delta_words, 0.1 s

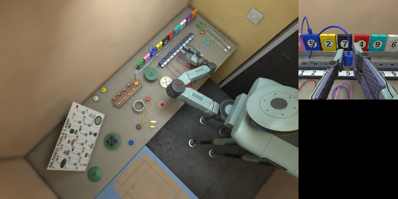R 278 1307 691, -71 19 68, 69 -1 72, 16. Base. Camera 1440, 1 97 23, 100 -1 0

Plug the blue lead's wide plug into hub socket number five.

R left 17 down 15 away 19 tipaway 7 tipleft 5 close 9 B500500500
